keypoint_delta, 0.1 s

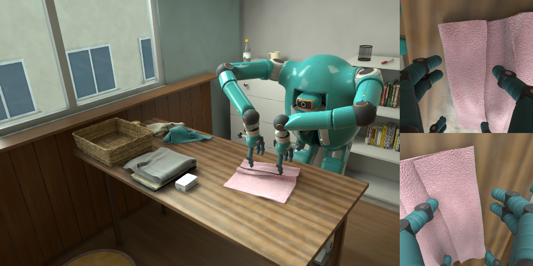R 225 746 1376, 13 97 20, 55 -24 80, 76, tips 0 -50 146, 12 43 147, -12 43 147. L 342 745 1294, 14 97 21, -54 25 -80, 73, tips 0 47 146, 12 -43 147, -12 -43 146. Base. Camera 1557, -2 40 92, 100 6 0

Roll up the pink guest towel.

R512497518482491473479520468t500505500i500500501m500500500 L513497518482492472479520469t500497500i500500500m500499500 B500500500
